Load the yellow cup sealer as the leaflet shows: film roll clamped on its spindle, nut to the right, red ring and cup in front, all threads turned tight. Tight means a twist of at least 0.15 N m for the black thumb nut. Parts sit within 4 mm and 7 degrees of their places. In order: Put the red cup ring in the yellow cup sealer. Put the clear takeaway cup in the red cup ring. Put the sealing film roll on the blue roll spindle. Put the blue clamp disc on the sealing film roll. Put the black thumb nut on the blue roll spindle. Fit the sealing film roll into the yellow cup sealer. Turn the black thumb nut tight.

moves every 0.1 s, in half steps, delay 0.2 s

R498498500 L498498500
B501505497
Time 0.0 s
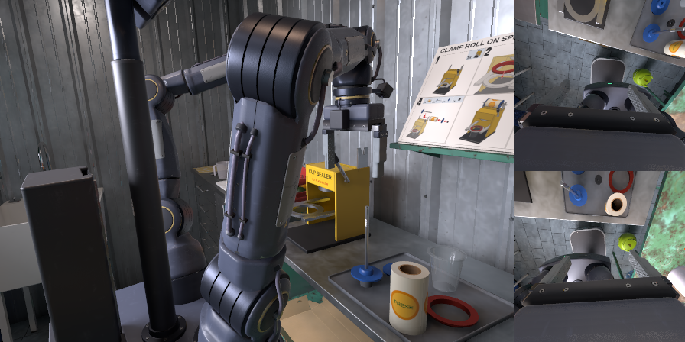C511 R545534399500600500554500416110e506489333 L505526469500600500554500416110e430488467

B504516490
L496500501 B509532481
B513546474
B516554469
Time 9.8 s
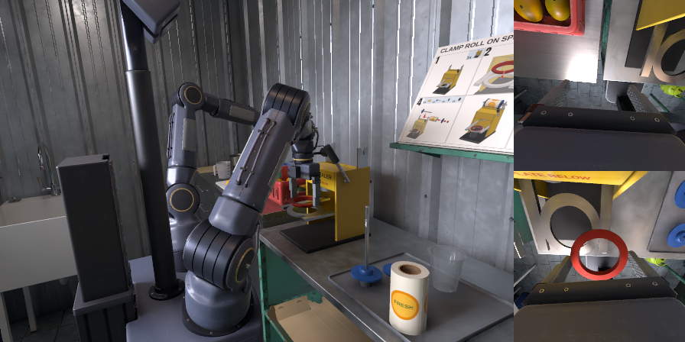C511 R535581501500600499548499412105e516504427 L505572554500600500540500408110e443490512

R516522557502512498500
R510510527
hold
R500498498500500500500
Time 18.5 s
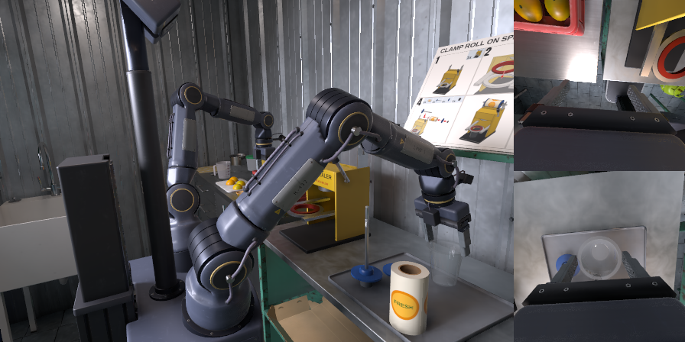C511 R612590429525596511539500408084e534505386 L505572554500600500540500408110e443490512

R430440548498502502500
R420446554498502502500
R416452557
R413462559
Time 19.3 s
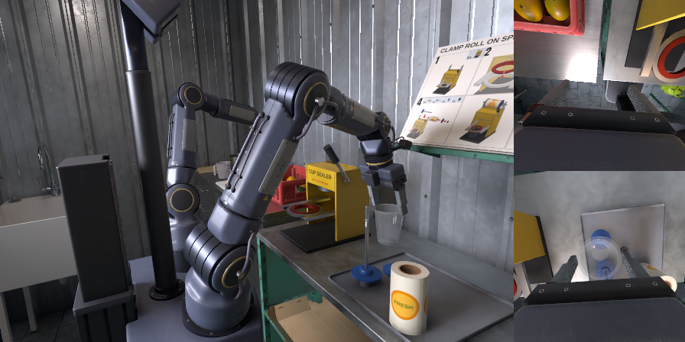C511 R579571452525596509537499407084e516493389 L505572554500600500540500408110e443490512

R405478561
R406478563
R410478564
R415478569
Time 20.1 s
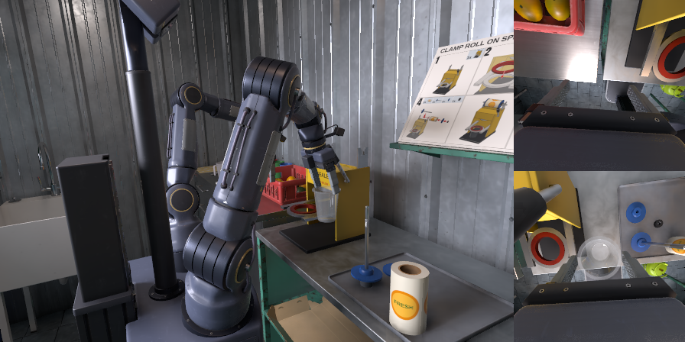C511 R546563479525596509538499407084e507490401 L505572554500600500540500408110e443490512

R469502604502498498500
R483506605
R492510603502498498500
R498510584
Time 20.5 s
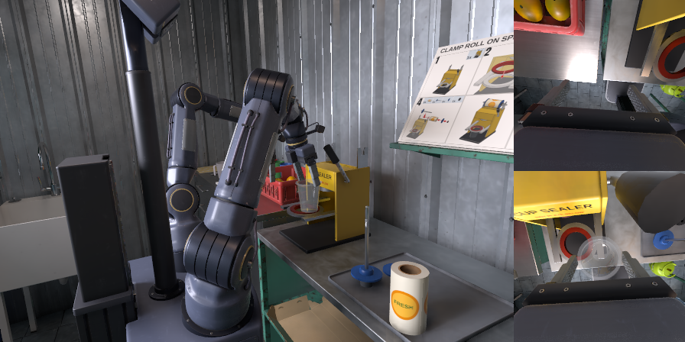C511 R538564503525596510539499408084e506495418 L505572554500600500540500408110e443490512

R499508559
R500502529
R500500508
hold
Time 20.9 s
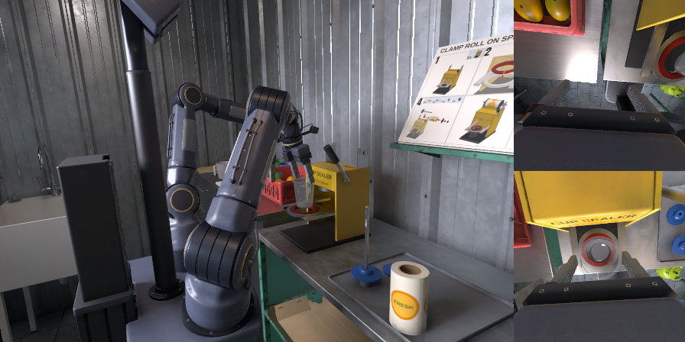C511 R538565514525596510539499408084e507502431 L505572554500600500540500408110e443490512

hold
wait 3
R499498494
hold
R501498496
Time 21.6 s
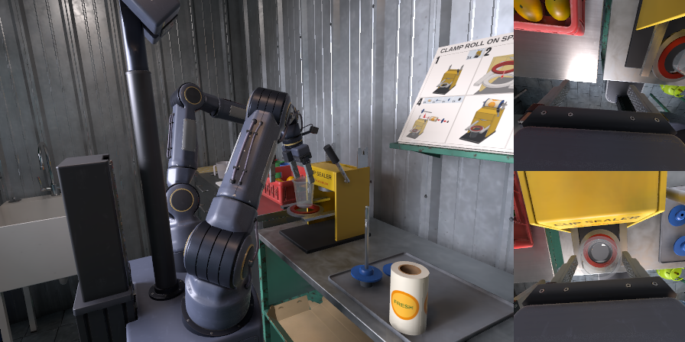C511 R538565513525596511539500408084e507502431 L505572554500600500540500408110e443490512

hold
hold
R499524496
R497550495
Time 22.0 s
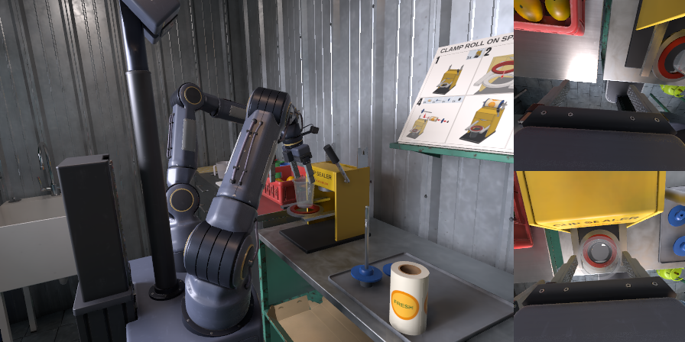C511 R539565513525596511539500408084e507502431 L505572554500600500540500408110e443490512

R499572496
R498576498e514514511
R498574498e515516514
R498564498
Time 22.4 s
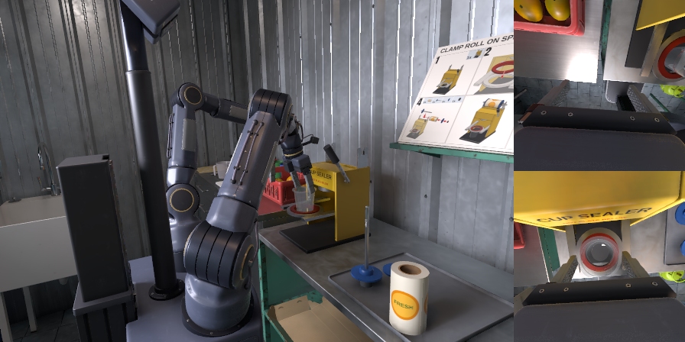C511 R538580513525596510539500408084e508503432 L505572554500600500540500408110e443490512

R498550498
R498536498500500500512
R498516498
hold
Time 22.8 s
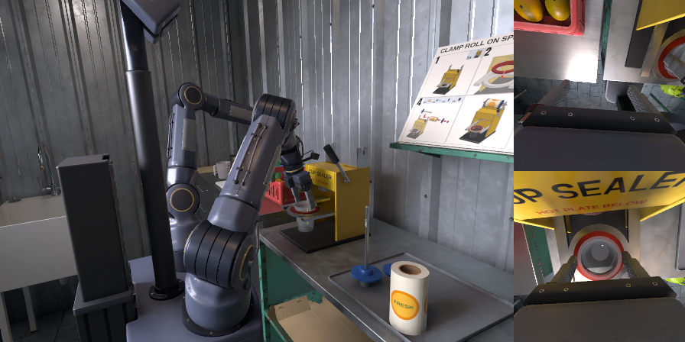C511 R538590513525596510539500408084e510506435 L505572554500600500540500408110e443490512

R499498496
hold
hold
hold
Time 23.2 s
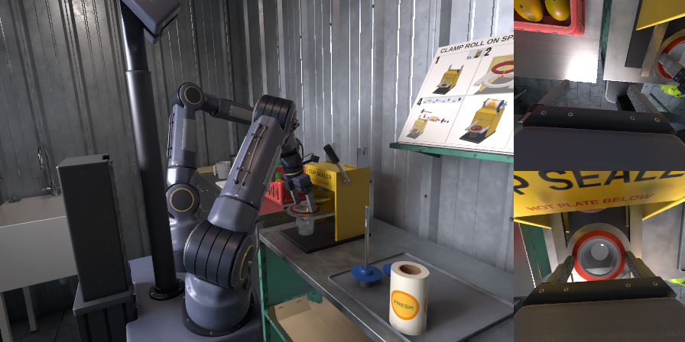C511 R538590513525596510539500408096e510506435 L505572554500600500540500408110e443490512

hold
R499478494500500500497
R501458484500500500496
R504444462502500502500
R508446434499500504500
R514450411499498506500
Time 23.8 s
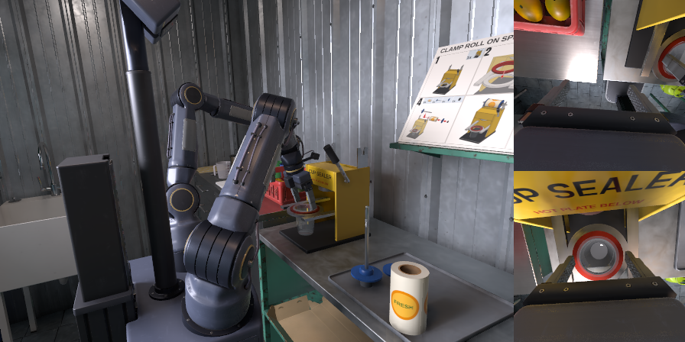C511 R539585511525596510539500408092e510503430 L505572554500600500540500408110e443490512

R517458395497500505500
R519470385496500507500
R520484382496500507500
R520498380496500507500
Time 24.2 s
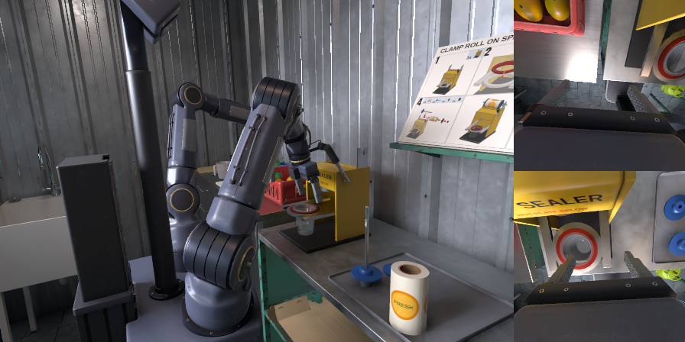C511 R542576493522597510540500408092e511494413 L505572554500600500540500408110e443490512

R520506380496500507500
R520510382496500507500
R522510382496500507500
R526510383496500507500
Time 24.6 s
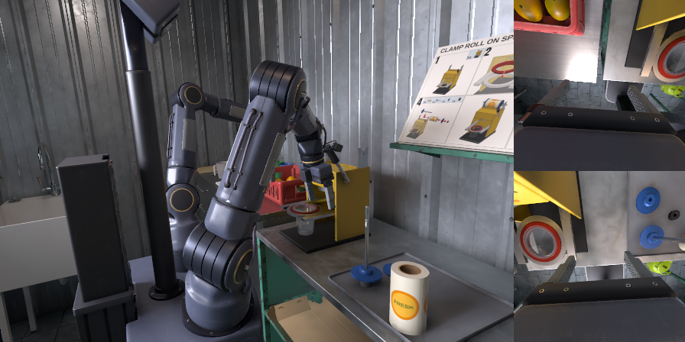C511 R547576466516598507540500408092e510490394 L505572554500600500540500408110e443490512

R530508384496500507500
R534508385496500507500
R535506387496500507500
R541508386494500507500
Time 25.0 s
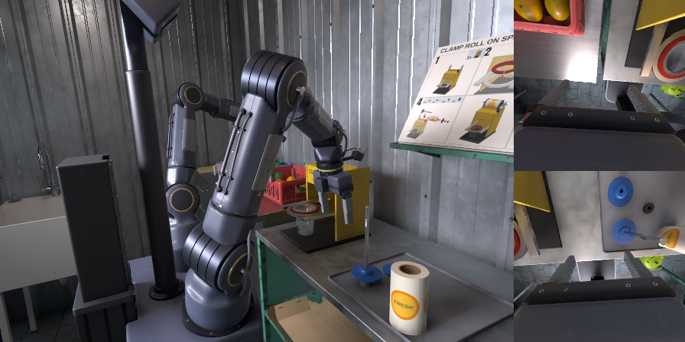C511 R553578443511599506540501408092e506489380 L505572554500600500540500408110e443490512

R543508391496502507500
R546508391496502507500
R549506390497500505500
R550506396497500505500
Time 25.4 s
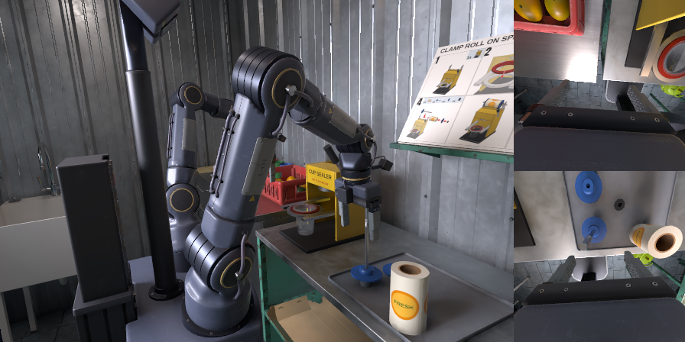C511 R563580420505600503539501408092e504490373 L505572554500600500540500408110e443490512

R549506400497500505500
R541506417497500505500
R528504439497500503500
R514502464498500502500
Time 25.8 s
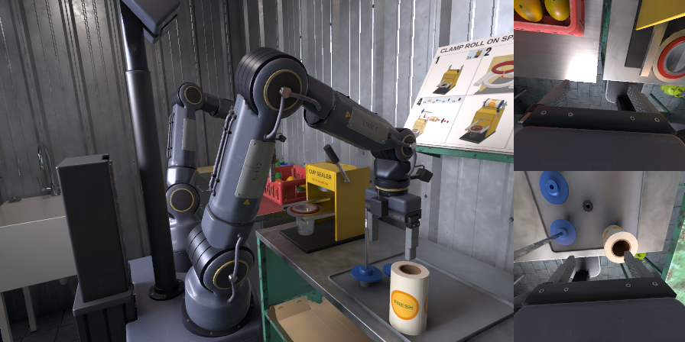C511 R572581402501600502540501408092e507491370 L505572554500600500540500408110e443490512

hold
hold
hold
hold
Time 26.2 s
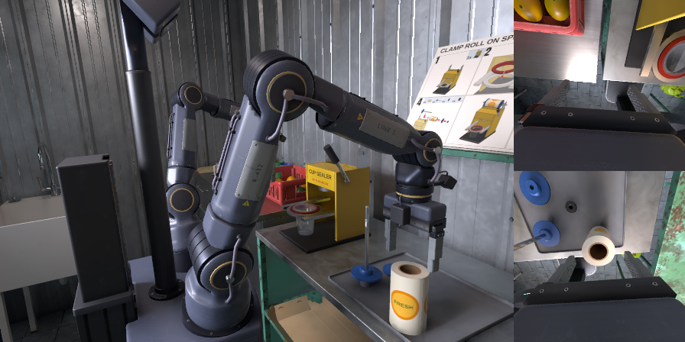C511 R575582396500600501540500408092e508491370 L505572554500600500540500408110e443490512

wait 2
R500498502
hold
R498500502
hold
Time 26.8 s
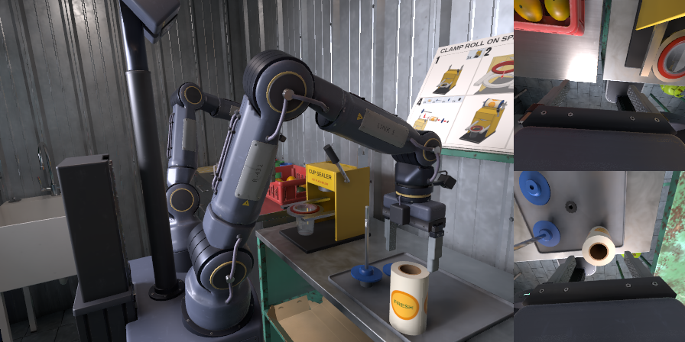C511 R575582396500600500540500408092e508491370 L505572554500600500540500408110e443490512

hold
R498498500
R498506500
R498522500
R498536500
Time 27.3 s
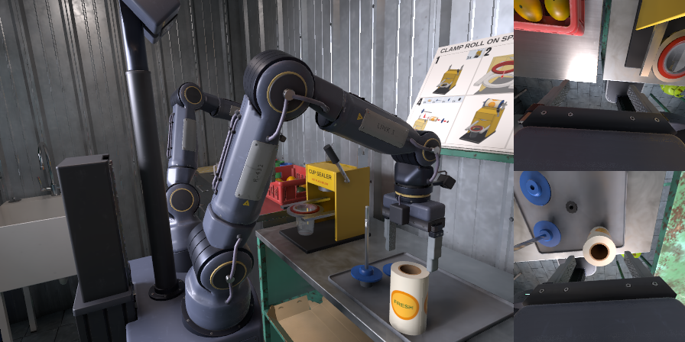C511 R575582397500600500540500408092e508491370 L505572554500600500540500408110e443490512

R498544500
R498542500
R498536498
R498524498
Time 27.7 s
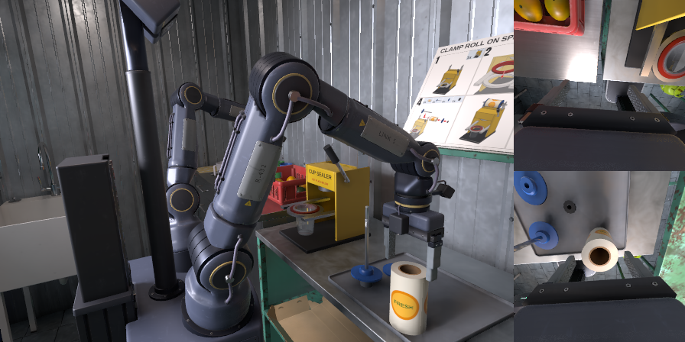C511 R575590397500600500540500408092e512493372 L505572554500600500540500408110e443490512

hold
hold
R498498500
R498500500500500500493
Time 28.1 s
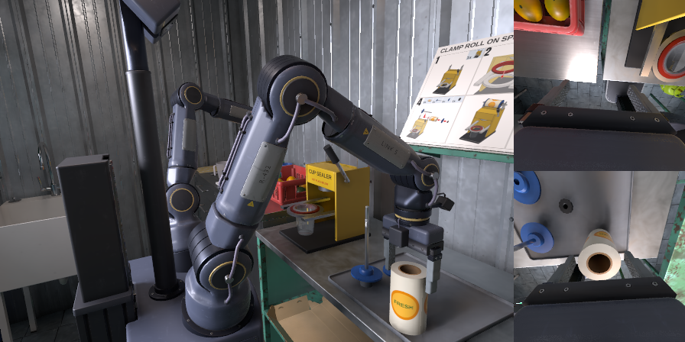C511 R575594396500600500540500408092e513493372 L505572554500600500540500408110e443490512

hold
R498498500500500500493
R498498500
R498498500500500500493
hold
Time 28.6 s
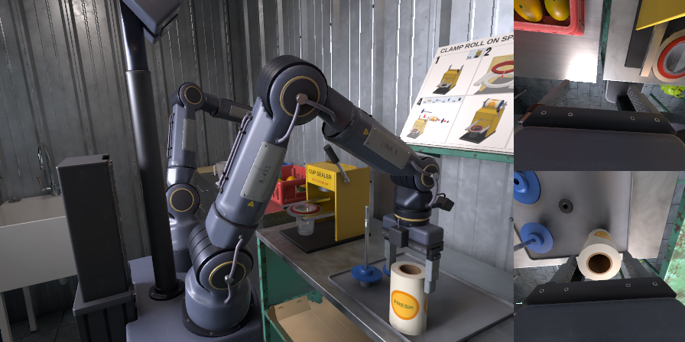C511 R575594397500600500540500408085e513493372 L505572554500600500540500408110e443490512

R498498500500500500493
hold
R498500500500500500493
hold
R498500500500500500493
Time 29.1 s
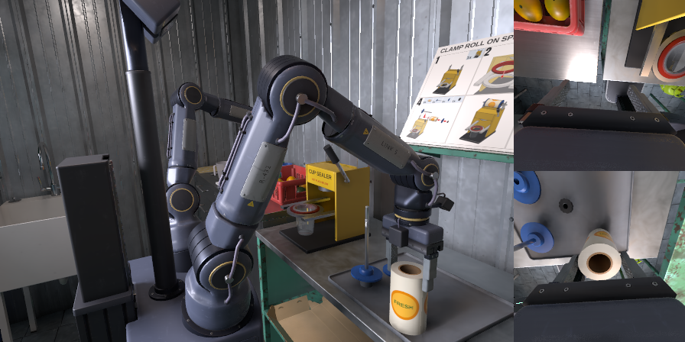C511 R575594397500600500540500408072e513493372 L505572554500600500540500408110e443490512

hold
R498498500500500500493
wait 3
R498472500
R498442502
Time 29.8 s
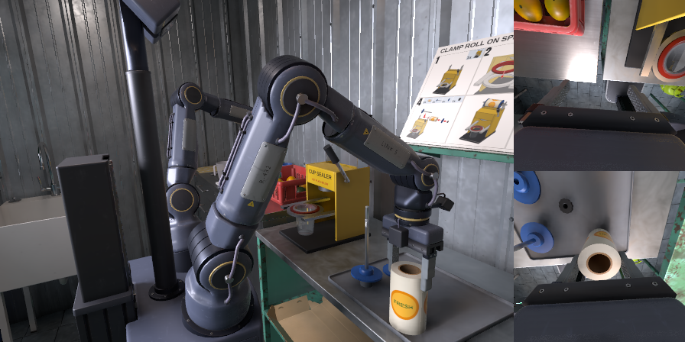C511 R575594397500600500540500408071e513493372 L505572554500600500540500408110e443490512

R500412510
R500394518
R501388525
R499388531
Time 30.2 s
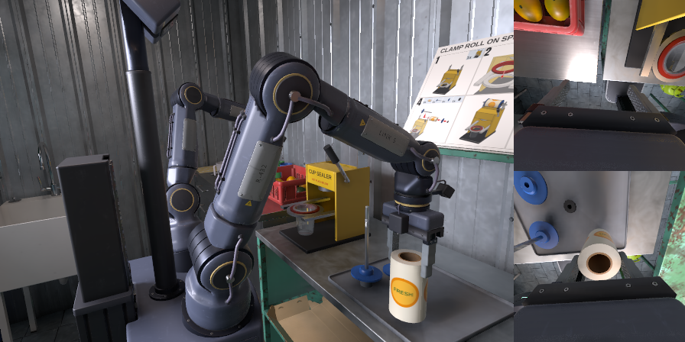C511 R575582398500600500540500408071e508491371 L505572554500600500540500408110e443490512

R496390536
R495394542
R494396548
R492400556
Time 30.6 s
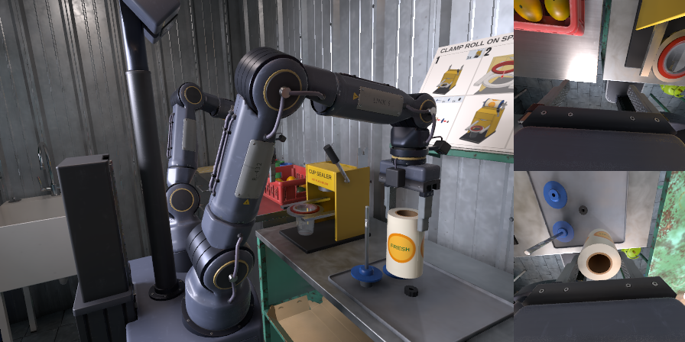C511 R575559404500600500540500408071e505490371 L505572554500600500540500408110e443490512

R485410568
R479424577
R473448586
R470470588
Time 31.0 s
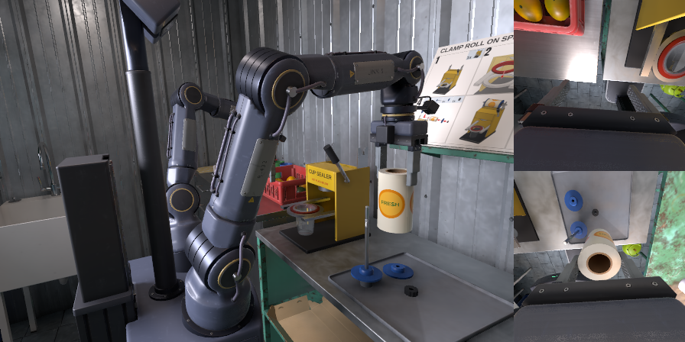C511 R573540417500600500540500408071e507490376 L505572554500600500540500408110e443490512

R471490576
R477498556
R486502528
hold
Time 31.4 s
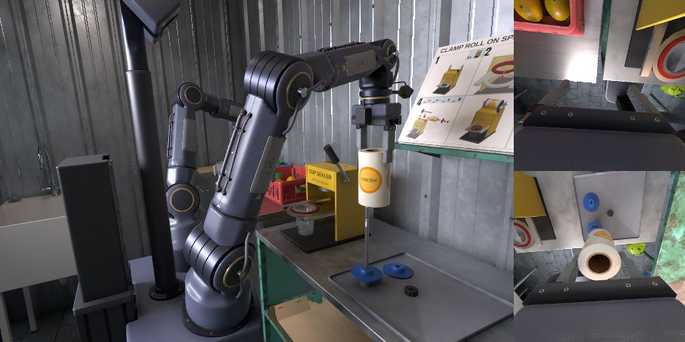C511 R567535434500600500540500408071e509490383 L505572554500600500540500408110e443490512

hold
hold
hold
hold
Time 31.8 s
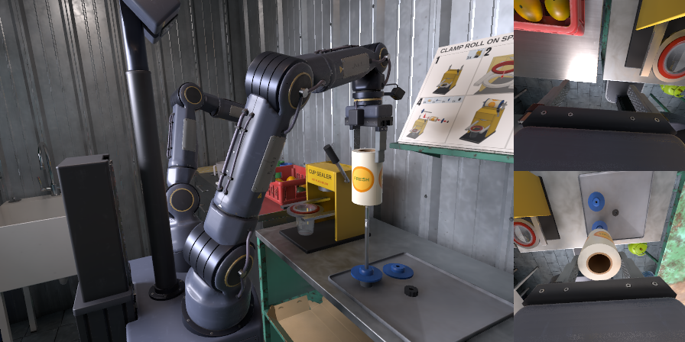C511 R566536436500600500540500408071e509490383 L505572554500600500540500408110e443490512

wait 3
R499524496
R499556496
R499586496
R498600500
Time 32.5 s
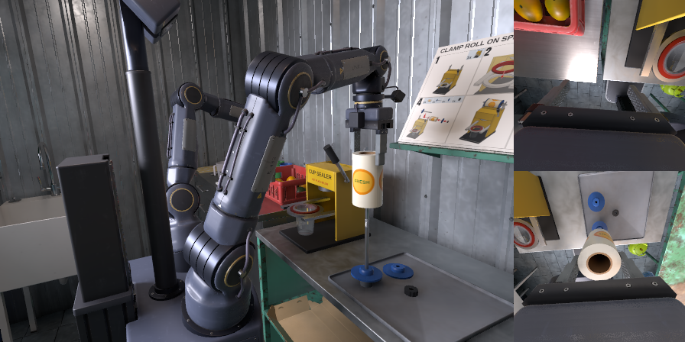C511 R566541436500600500540500408071e509490382 L505572554500600500540500408110e443490512

R498610498
R498610498
R497608497
R496598499
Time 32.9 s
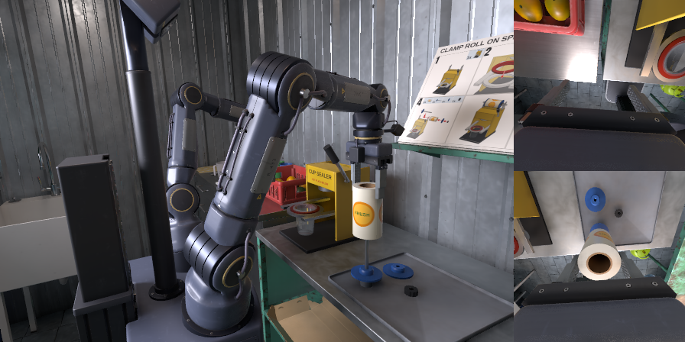C511 R566564436500600500540500408071e511491382 L505572554500600500540500408110e443490512

R496576499
R498554498
R498536498
R498528498500500500521
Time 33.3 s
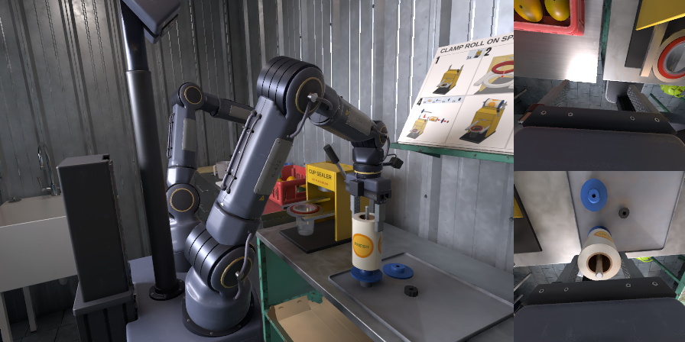C511 R566581436500600500540500408071e515493384 L505572554500600500540500408110e443490512

R498514500
hold
hold
hold
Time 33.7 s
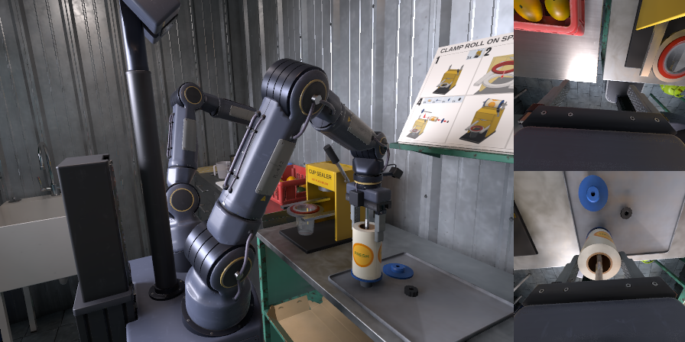C511 R566585436500600500540500408092e516493385 L505572554500600500540500408110e443490512

hold
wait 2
R498474498
R500452498500500500493
R510442502500506498500
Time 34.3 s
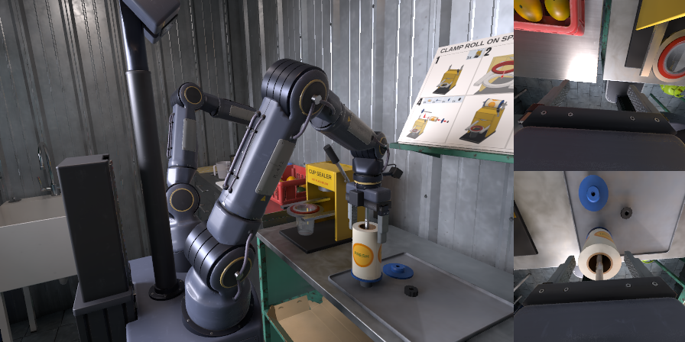C511 R566584436500600500540500408092e516493385 L505572554500600500540500408110e443490512

R523452507500512500493
R549466517500520500500
R568486525500526500500
R572514526500530500500
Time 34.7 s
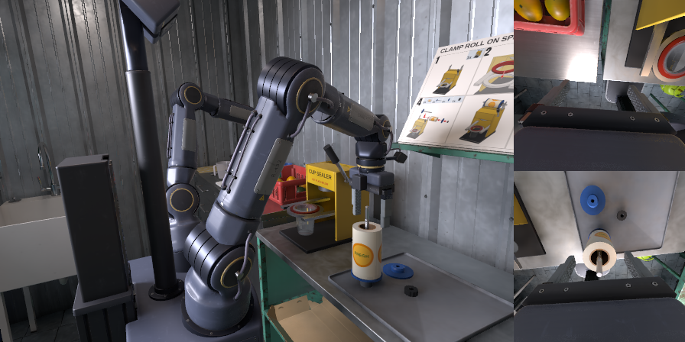C511 R571574438500600500532500405092e516493386 L505572554500600500540500408110e443490512

R566538525500532498500
R553560522500536498493
R538572521500538498500
R529582517500540498493
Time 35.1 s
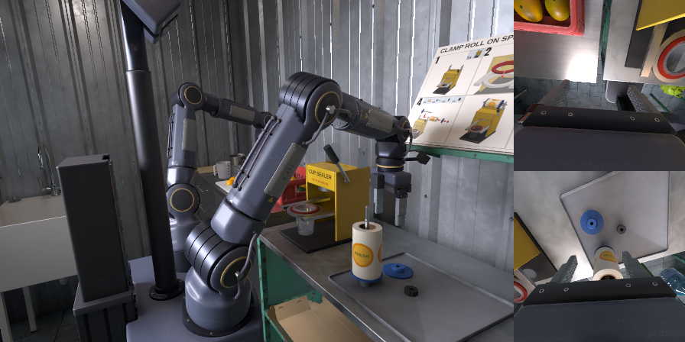C511 R585580443500600500510500400085e526500396 L505572554500600500540500408110e443490512

R522586513500540498500
R518586512502540500500
R516584512502540500493
R516572510500534498500
